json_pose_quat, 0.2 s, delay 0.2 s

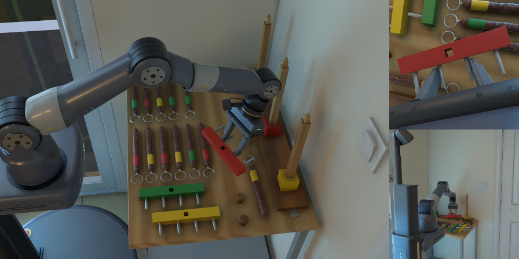R 622 41 90, -38 -18 -91, -42 91 0, 57. Base. Camera 412 -746 1078, 8 65 -75, 99 -11 1
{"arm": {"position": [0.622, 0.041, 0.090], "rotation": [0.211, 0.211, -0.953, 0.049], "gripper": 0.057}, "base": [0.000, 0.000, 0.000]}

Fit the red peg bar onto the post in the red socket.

{"arm": {"position": [0.608, 0.044, 0.130], "rotation": [0.207, 0.350, -0.910, 0.083], "gripper": 0.047}}
